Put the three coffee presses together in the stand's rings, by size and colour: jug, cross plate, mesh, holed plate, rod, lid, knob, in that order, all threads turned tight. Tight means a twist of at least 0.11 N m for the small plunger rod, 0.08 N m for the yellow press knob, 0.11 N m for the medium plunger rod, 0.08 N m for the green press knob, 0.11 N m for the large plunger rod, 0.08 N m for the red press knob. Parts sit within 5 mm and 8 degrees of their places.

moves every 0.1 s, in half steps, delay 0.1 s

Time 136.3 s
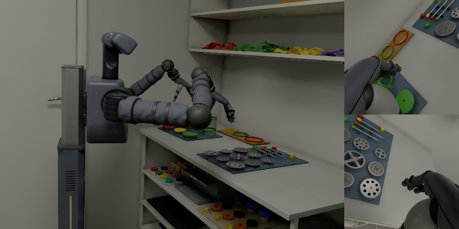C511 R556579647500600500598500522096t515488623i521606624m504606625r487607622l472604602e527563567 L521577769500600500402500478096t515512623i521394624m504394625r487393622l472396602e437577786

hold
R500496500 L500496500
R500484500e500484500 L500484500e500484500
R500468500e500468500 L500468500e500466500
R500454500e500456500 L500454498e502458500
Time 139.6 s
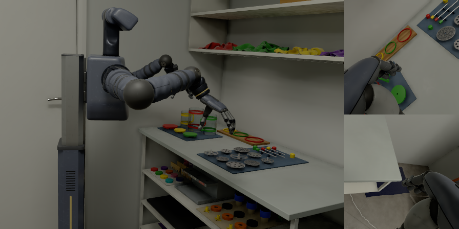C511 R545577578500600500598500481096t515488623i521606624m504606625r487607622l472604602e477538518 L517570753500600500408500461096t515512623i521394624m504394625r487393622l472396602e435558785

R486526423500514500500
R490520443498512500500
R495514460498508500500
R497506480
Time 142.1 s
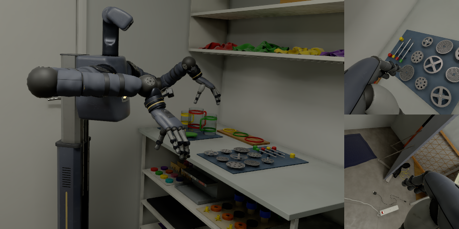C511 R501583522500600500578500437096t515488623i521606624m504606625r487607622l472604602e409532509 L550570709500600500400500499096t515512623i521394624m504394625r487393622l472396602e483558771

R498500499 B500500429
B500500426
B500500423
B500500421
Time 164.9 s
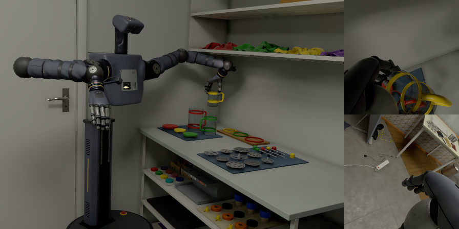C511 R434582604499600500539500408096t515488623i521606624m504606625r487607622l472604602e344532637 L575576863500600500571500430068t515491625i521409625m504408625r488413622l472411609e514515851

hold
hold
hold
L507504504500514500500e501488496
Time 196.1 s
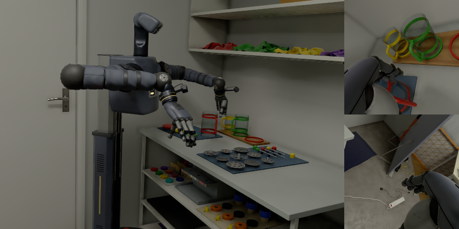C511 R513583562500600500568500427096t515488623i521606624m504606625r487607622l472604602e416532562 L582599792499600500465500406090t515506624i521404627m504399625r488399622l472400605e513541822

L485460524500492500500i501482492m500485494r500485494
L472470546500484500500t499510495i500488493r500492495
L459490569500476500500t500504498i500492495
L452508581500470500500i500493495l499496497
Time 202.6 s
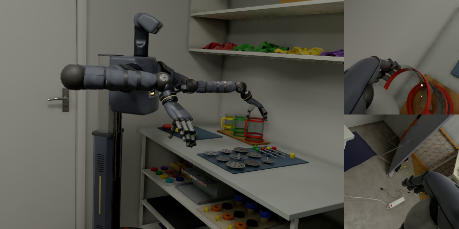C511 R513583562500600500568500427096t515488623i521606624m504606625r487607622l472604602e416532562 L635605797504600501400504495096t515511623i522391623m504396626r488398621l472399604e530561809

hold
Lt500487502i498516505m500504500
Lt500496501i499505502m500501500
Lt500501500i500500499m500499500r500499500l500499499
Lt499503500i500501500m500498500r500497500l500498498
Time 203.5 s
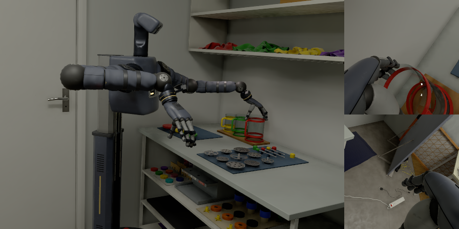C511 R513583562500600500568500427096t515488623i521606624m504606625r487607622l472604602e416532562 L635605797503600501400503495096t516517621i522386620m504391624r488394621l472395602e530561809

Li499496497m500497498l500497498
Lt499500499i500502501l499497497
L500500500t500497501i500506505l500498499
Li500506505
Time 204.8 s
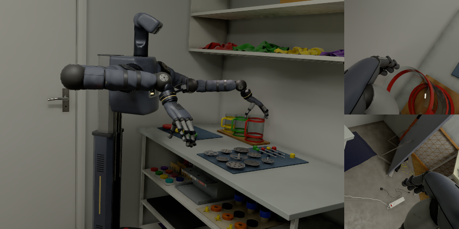C511 R513583562500600500568500427096t515488623i521606624m504606625r487607622l472604602e416532562 L635601797503600501400503495096t515519619i521389620m504386621r488386617l472389598e530560809

L500460500
L500472500
L500486500
hold
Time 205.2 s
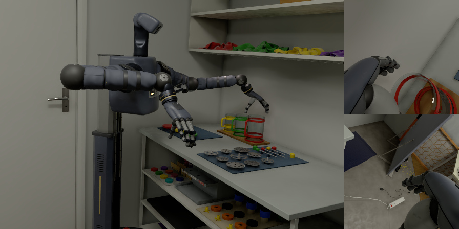C511 R513583562500600500568500427096t515488623i521606624m504606625r487607622l472604602e416532562 L635594797504600501400504495096t515519619i521387620m504386621r488386617l472389598e531558809

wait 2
Lm500501501
Lt500499501i498502502m500517502r500509502l500502501
Lt500496502i496504502m500548491r500540500l501520508
Lt500494503i495506503m501562468r501568476l505554503
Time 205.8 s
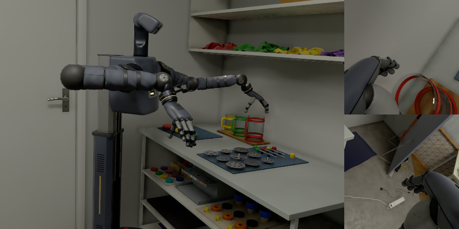C511 R513583562500600500568500427096t515488623i521606624m504606625r487607622l472604602e416532562 L635593797503600501400503495096t515519620i520388621m504396623r488391619l472391599e531557809

Lt500494503i496506502m502549455r502562451l507568475
Lm502524463r501534454l505549455
Ll502518462
Lm501502494
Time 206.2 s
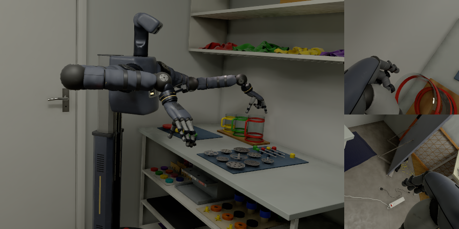C511 R513583562500600500568500427096t515488623i521606624m504606625r487607622l472604602e416532562 L635593797503600501400503495073t515513623i515395624m506456578r489460573l478462571e531558809

Lm500500498r501500498l501500495
L496500491m500500499r501499496l501500497
L485500473r500499496
L474502453500502500500
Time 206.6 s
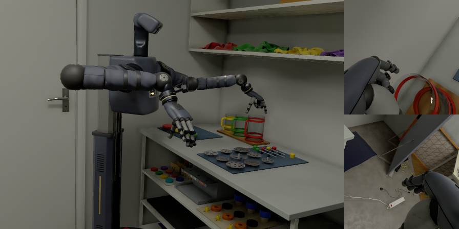C511 R513583562500600500568500427096t515488623i521606624m504606625r487607622l472604602e416532562 L634593795503600501400503495072t515512623i515395624m506456575r490460568l479461561e531558810

L465504432500504500500
L457510416500504502500
L451522407499504502500
L453538404499504502500
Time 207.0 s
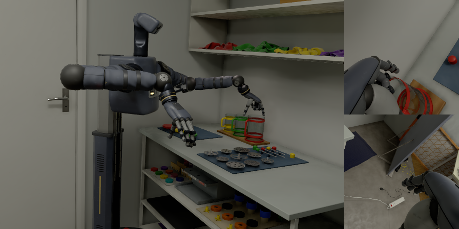C511 R513583562500600500568500427096t515488623i521606624m504606625r487607622l472604602e416532562 L626595779503600501400503497072t515512623i515395624m506456575r490460567l479461560e528558811

L456550410
L457560414499504502500
L455564416499504502500
L457564416500504502500
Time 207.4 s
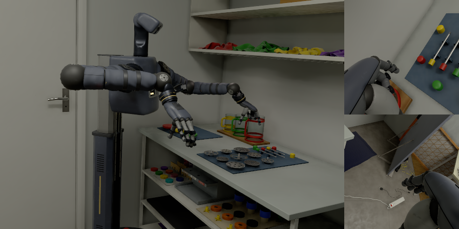C511 R513583562500600500568500427096t515488623i521606624m504606625r487607622l472604602e416532562 L617607759502600500400502500072t515512623i515395624m506456575r490460567l479461560e528563810

L457564414500504502500e511540471
L458562419
L465554430499504502500
L472544443
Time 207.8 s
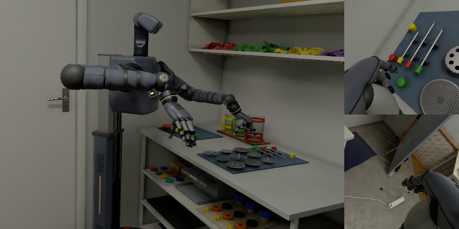C511 R513583562500600500568500427096t515488623i521606624m504606625r487607622l472604602e416532562 L608620741501600500400501502072t515512623i515395624m506456575r490460567l479461560e529572804

L478532458
L486518475
L495508489
L500502498
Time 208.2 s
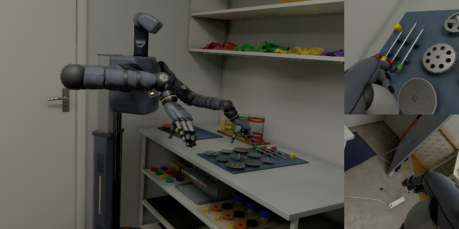C511 R513583562500600500568500427096t515488623i521606624m504606625r487607622l472604602e416532562 L604626733500600500400500503072t515512623i515395624m506456575r490460567l479461560e530578799

hold
hold
hold
L500514502
L500530502502502500500
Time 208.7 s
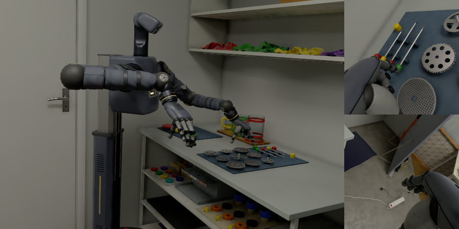C511 R513583562500600500568500427096t515488623i521606624m504606625r487607622l472604602e416532562 L604627733500600500400500503072t515512623i515395624m506456575r490460567l479461560e530578799

L500536500
L500534500500500500500
L500528500
L498522500
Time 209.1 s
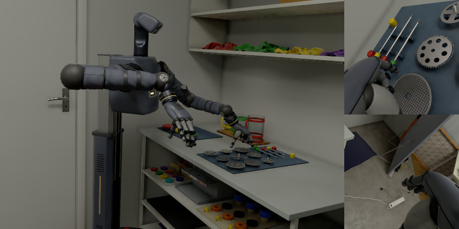C511 R513583562500600500568500427096t515488623i521606624m504606625r487607622l472604602e416532562 L604634733500600500400500504072t515512623i515395624m506456575r490460567l479461560e529581798

L498512500
L500504500
hold
hold
Lt501498501i500506502
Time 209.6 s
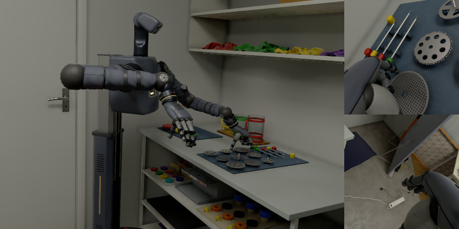C511 R513583562500600500568500427096t515488623i521606624m504606625r487607622l472604602e416532562 L604636733500600500400500504072t515512623i515395624m506456575r490460567l479461560e529582798

Lt500495501i500511502
hold
Lt500493501i500506500
Lt500496501i500499500
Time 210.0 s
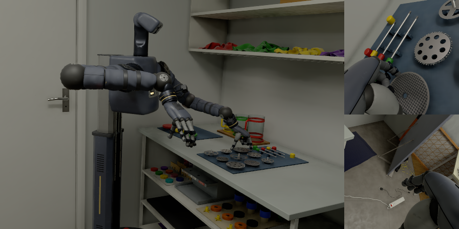C511 R513583562500600500568500427096t515488623i521606624m504606625r487607622l472604602e416532562 L604636733500600500400500504063t515509624i515405625m506456575r490460567l479461560e529582798

Li500502501m500500499r500500498l500500499
Lt500499501i500504501m500500497r500500497l500500498
Lt500499501l500500497
Lm500500497r500500498
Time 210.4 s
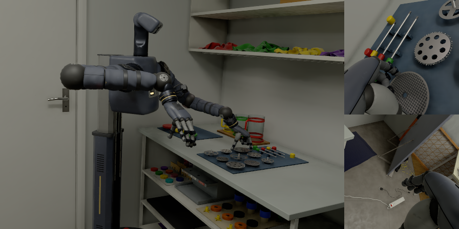C511 R513583562500600500568500427096t515488623i521606624m504606625r487607622l472604602e416532562 L604636733500600500400500504062t515507624i515404626m506456573r490460565l479461559e529582798

hold
Lt500497501i500502500r500499499
hold
L499484496
L498464490500502500500
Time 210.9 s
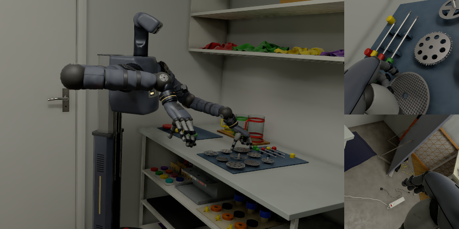C511 R513583562500600500568500427096t515488623i521606624m504606625r487607622l472604602e416532562 L604636733500600500400500504062t515508624i515405626m506456571r490459563l479460557e529582798

L492454467500508500500
L483458438500516500500
L479460419500520500500e529506466
L477460413500520500500e533506459
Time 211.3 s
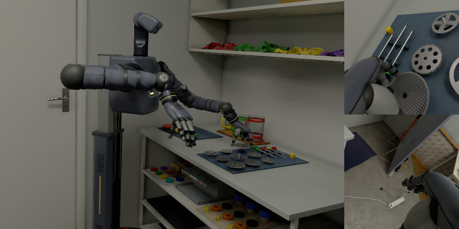C511 R513583562500600500568500427096t515488623i521606624m504606625r487607622l472604602e416532562 L602628726500600500400500510062t515508624i515405625m506456571r490459563l479461557e532582795

L481462418500520500500
L480466425500518502500
L484472440499514502500
L490480457498510500500
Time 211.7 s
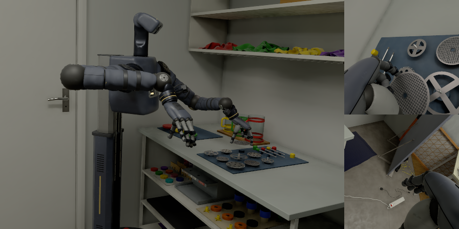C511 R513583562500600500568500427096t515488623i521606624m504606625r487607622l472604602e416532562 L598620708500600501403500524062t515508624i515405625m506456571r490459563l479461557e539583786

L495488479500506500500
L498496492
hold
hold
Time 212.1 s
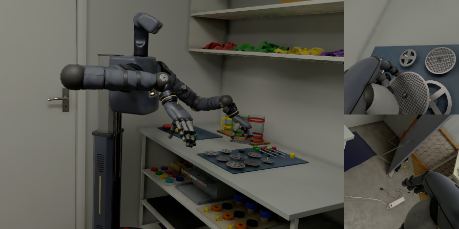C511 R513583562500600500568500427096t515488623i521606624m504606625r487607622l472604602e416532562 L597617702500600500404499529062t515508624i515405625m506456571r490459563l479461557e541584782

L495516495
L491532488
L490540484
L490540486
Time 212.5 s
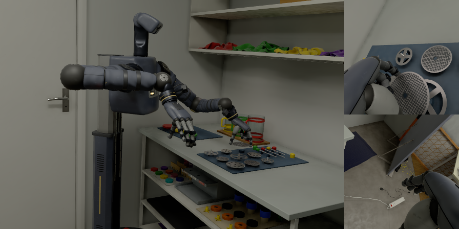C511 R513583562500600500568500427096t515488623i521606624m504606625r487607622l472604602e416532562 L596621700500600500404500529062t515508624i515405625m506456571r490459563l479461557e540585781

L492536492
L495528495
L498526499
L500524500
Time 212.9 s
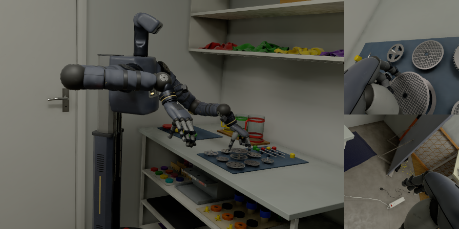C511 R513583562500600500568500427096t515488623i521606624m504606625r487607622l472604602e416532562 L594629698499600500404499529062t515508624i515405625m506456571r490459563l479461557e538589780

L500524500
L500524500
L500514500
hold
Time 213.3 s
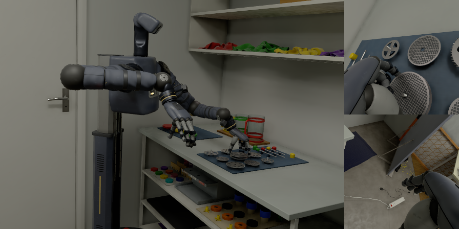C511 R513583562500600500568500427096t515488623i521606624m504606625r487607622l472604602e416532562 L594634698499600500404499529062t515508624i515405625m506456571r490459563l479461557e537590779

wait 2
Lt500499500
Li500501500
Lt500501500i500499500
Lt500502500i500497500
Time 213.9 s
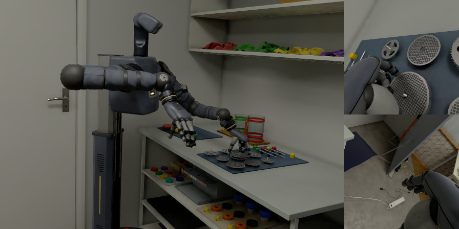C511 R513583562500600500568500427096t515488623i521606624m504606625r487607622l472604602e416532562 L594634698499600500404499529062t515508624i515405625m506456571r490459563l479461557e537591779

Lt500503499i500496500
Li500491498m500500501r500500501l500500501
Lm500500502r500500502l500500502
Lt500501500m500500503
